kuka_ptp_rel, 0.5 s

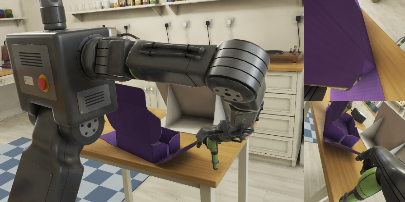R joints 72 95 -115 116 151 -26 -102, 301 -307 880, 14 23 -96, 46 84 27, 66, tips 15 -8 124, 15 101 125, 6 44 74, -10 41 66, -21 39 59. L joints 52 55 -84 113 81 -46 -29, 335 131 832, -8 3 -100, -15 99 5, 0, tips 16 -40 123, 25 -53 126, 2 -51 124, -10 -43 56, -22 -42 50. Torso joints 474. Base. Camera -434 -757 1335, 71 64 -29, 65 -75 -8

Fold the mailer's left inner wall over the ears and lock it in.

R: PTP_REL {A1 0.93, A2 0.42, A3 -5.76, A4 -1.91, A5 13.04, A6 1.27, A7 -13.86}
R: GRIP(72.0)
R: SET_thumb({thumb_x -0.1, thumb_y -2.2, thumb_z -0.2})
R: SET_index({index_x 0.0, index_y 2.7, index_z -0.9})
L: GRIP(0.5)
L: SET_index({index_x -0.3, index_y 0.9, index_z -0.2})
L: SET_middle({middle_x 0.1, middle_y -0.8, middle_z 0.6})
